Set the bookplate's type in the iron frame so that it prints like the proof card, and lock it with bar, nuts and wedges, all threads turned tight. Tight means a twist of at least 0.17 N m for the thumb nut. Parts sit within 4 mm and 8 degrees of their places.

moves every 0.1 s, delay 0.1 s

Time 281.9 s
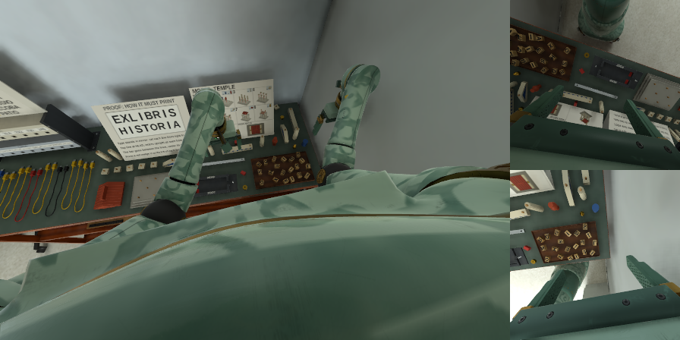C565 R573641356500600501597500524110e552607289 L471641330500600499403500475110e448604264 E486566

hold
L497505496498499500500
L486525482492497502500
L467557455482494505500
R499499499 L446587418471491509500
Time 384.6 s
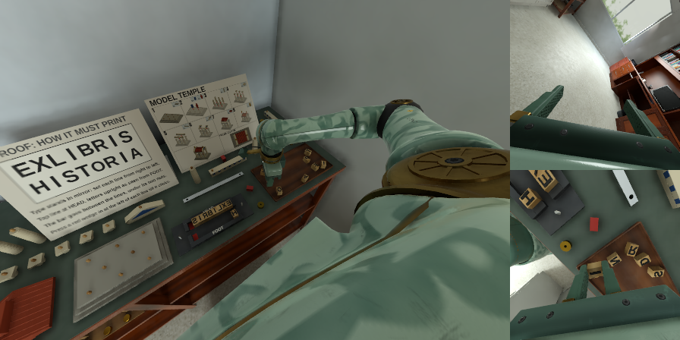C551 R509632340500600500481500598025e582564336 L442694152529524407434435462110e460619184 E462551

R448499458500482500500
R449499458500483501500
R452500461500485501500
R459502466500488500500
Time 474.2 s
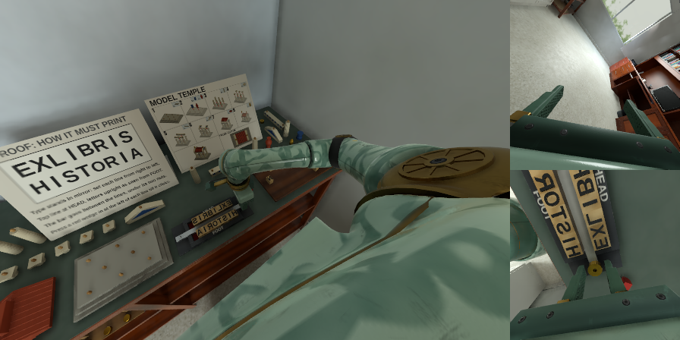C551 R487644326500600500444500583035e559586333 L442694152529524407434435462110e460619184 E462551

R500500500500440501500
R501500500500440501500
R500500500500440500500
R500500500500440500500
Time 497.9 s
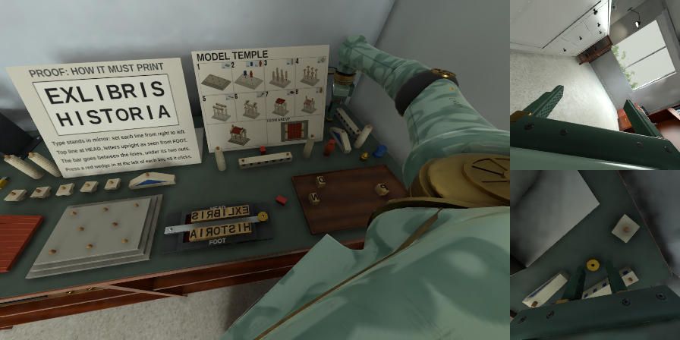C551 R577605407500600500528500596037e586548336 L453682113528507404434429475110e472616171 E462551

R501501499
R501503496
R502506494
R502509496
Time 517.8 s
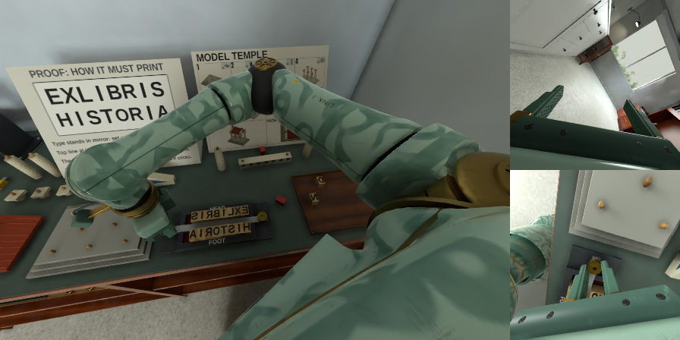C551 R448606288500600501448500585024e505542330 L453682113528507404434429475110e472615171 E462551

R498501496500561501500
R497501497500562501500
R497501497500562501500
R497501497500562501500
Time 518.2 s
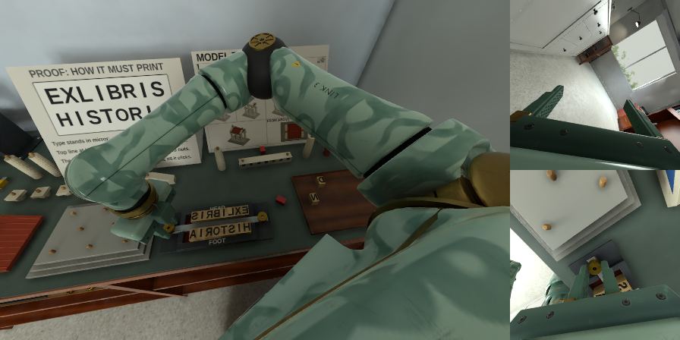C551 R448606288501600500531499595023e503534329 L453682113528507404434429475110e472616171 E462551

R498501498500561501500
R498501498501562501500
R498501498501562500500
R498501498501562500500
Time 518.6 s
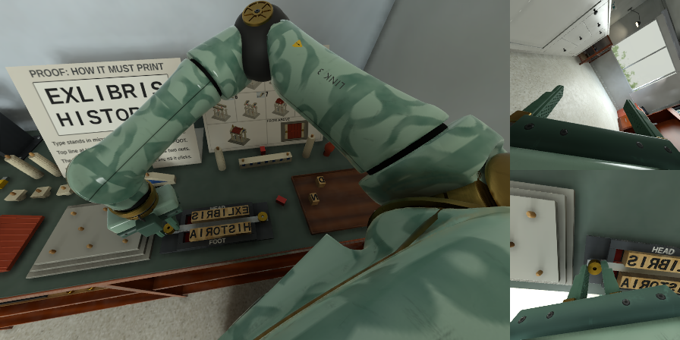C551 R448607288500600500593500537023e502525326 L453682113528507404434429475110e472616171 E462551

R499501498501557500500
R499501499500538500500
hold
R500500499500503500500
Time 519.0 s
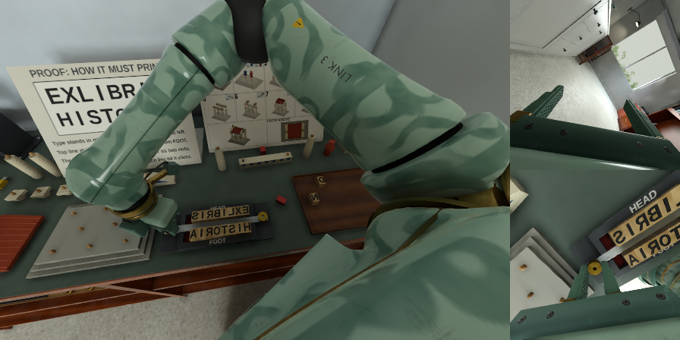C551 R447607288500600500596500473023e500517321 L453682113528507404434429475110e472616171 E462551

hold
hold
R500500499500501500511
hold
R500500499500500500500
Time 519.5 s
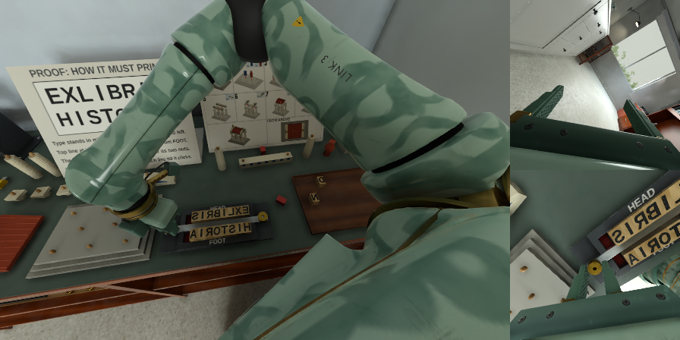C551 R447607287500600500596500472034e500516321 L453682113528507404434429475110e472616171 E462551

hold
R500500500500496500500
R500500500500476500500
R500500500499454500500
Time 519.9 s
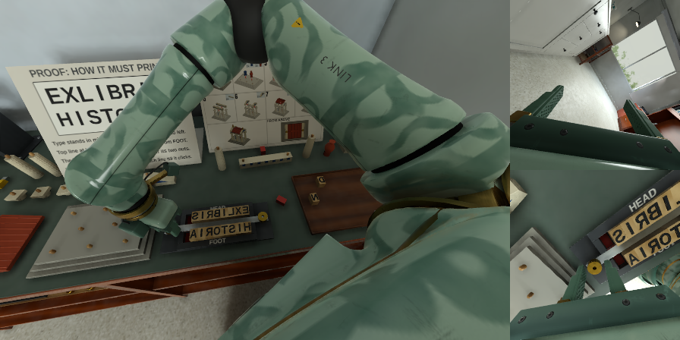C551 R447607287500600500597500478034e500517321 L453682113528507404434429475110e472616171 E462551

R500500500499442500500
R501500500499440500500
R500500500500439501500
R500500500499439501500e506524510
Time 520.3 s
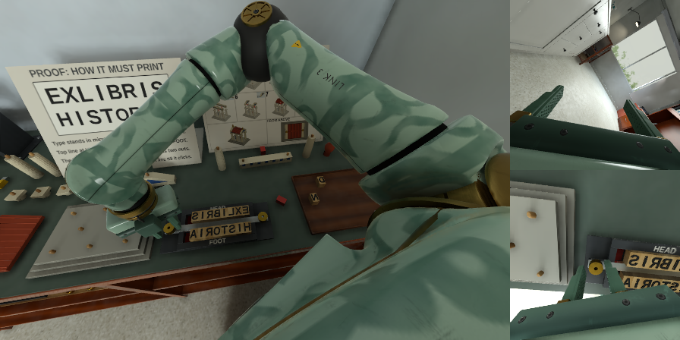C551 R448607287500600500583500556034e502525326 L453682113528507404434429475110e472616171 E462551

R500500500499439500500
R501500500500440500500
R500500500500439500500
R500499500500439500500
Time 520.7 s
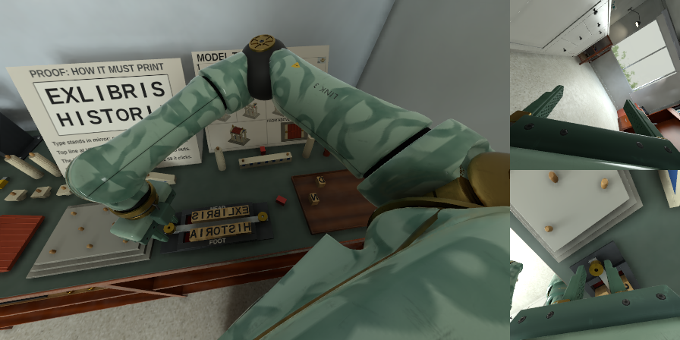C551 R448607288500600500510500599034e504534329 L453683113528507404434429475110e472616172 E462551

R500499500499439500500e504523504
R501500500499439500500
R501500500500440501500
R500500500500440501500
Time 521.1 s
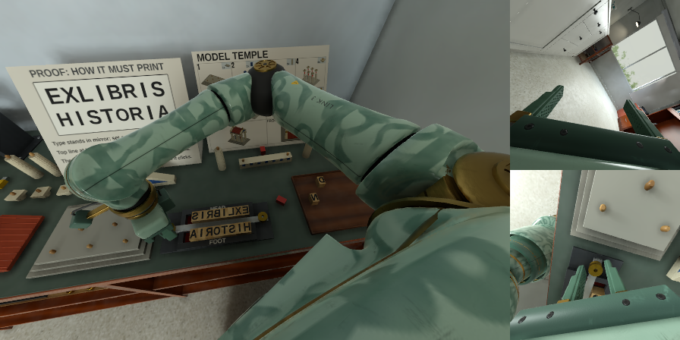C551 R448607288500600499430501572034e505543330 L453682113528507404434429475110e472616171 E462551

R500500499500439500500
R500500500500439500500
R500499500499440500500e502522498
R501500500499440500500
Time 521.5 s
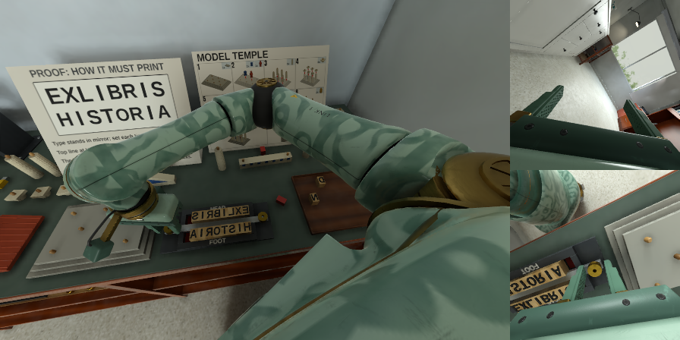C551 R448607288500600500400500493034e506551330 L453682113528507404434429475110e472616171 E462551

R501500500500439501500
R500500500500439501500
R500499500500439500500
R500500499500440500500e500521494
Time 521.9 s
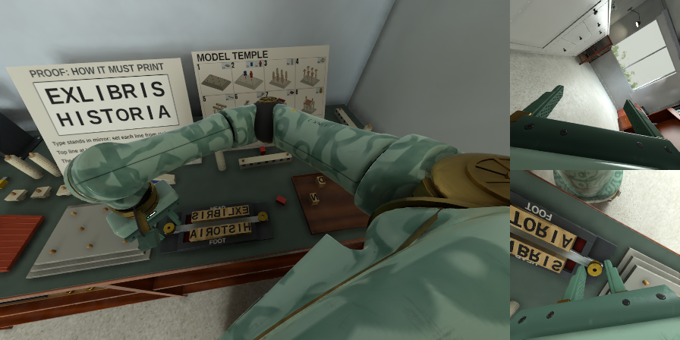C551 R448607288500600500441500419034e507559329 L453682113528507404434429475110e472616171 E462551

R500500500499439501500
R501500500499440501500
R501499500500439500500e501519491
R500500500500440500500
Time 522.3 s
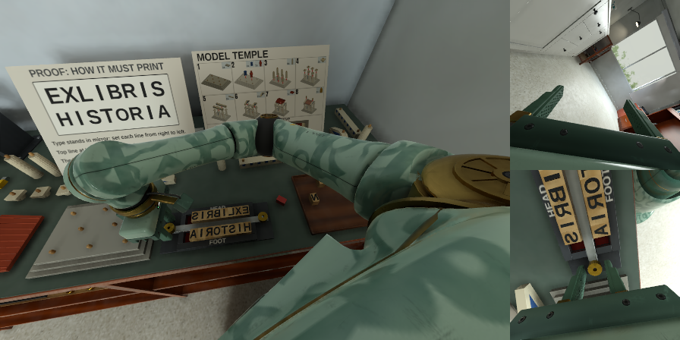C551 R448607288500600499524499403034e507567327 L453682113528507404434429475110e473616171 E462551

R500500500500440500500
R500500500500444501500
R500500500500464501500
R501500500500486500500
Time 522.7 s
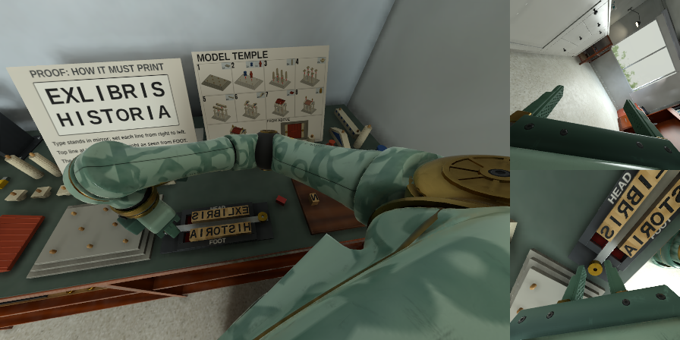C551 R448607289500600500587500452034e507575323 L453683113528507404434429475110e472616172 E462551

hold
hold
R500500499500500500466
hold
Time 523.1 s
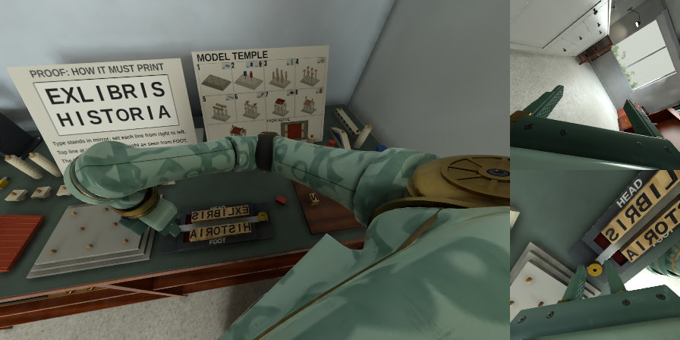C551 R448607289500600500590500456032e507576322 L453683113528507404434429475110e472616172 E462551

R499500499
hold
R499500499500504500500e499502499
R500500499500522500500e499497502
R500500499500538500500
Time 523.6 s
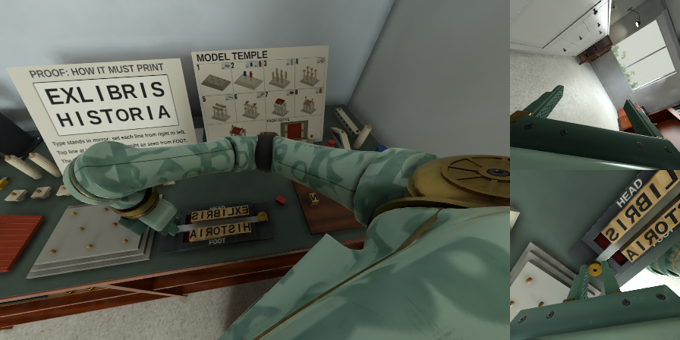C551 R448607289500600500589500455024e507576322 L453683113528507404434429475110e472616171 E462551

R499500499500531500500
R499500499500513500500
hold
hold
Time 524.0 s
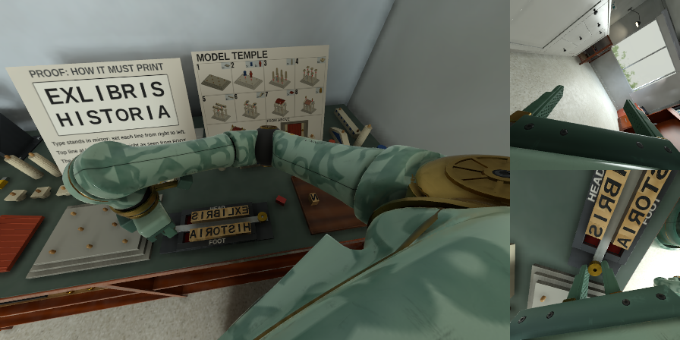C551 R448607288500600500566500425024e507573324 L453682113528507404434429475110e472616171 E462551

R500500499500500500510
hold
R500500500500499500500
hold
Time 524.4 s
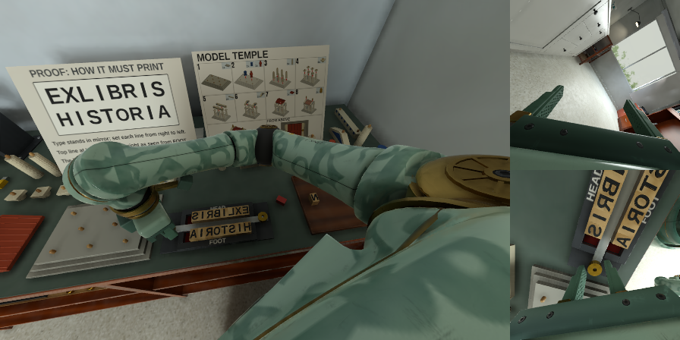C551 R448607288500600500566500425034e507573324 L453682113528507404434429475110e472616171 E462551

hold
hold
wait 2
R501500500500486500500
R501500500500471500500
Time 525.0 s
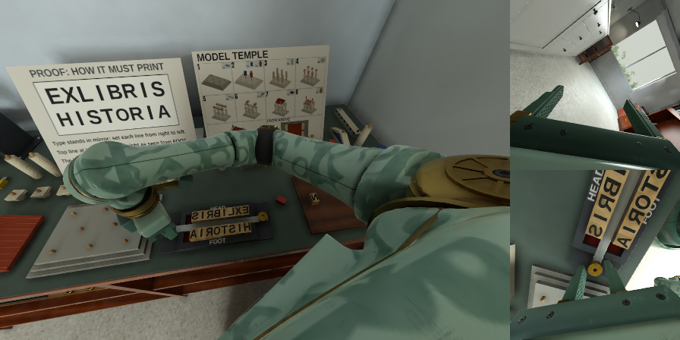C551 R448607288500600500566500425034e507573324 L453682113528507404434429475110e472616171 E462551

R500499499500464500500
R500499500500466501500e499513492
R500500500500478500500
hold
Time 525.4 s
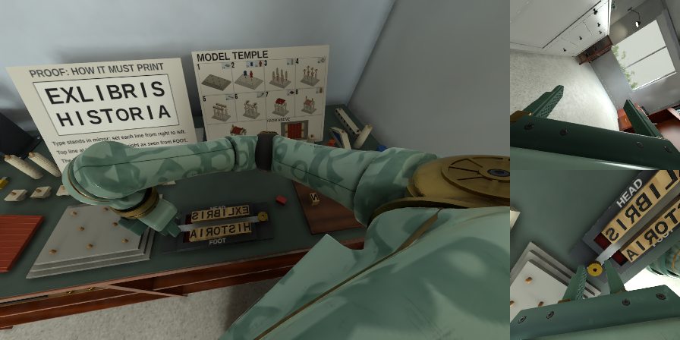C551 R448607289500600500592500461034e507577322 L453682113528507404434429475110e472616171 E462551

hold
hold
R500499499500500500466
R500499499500504500500
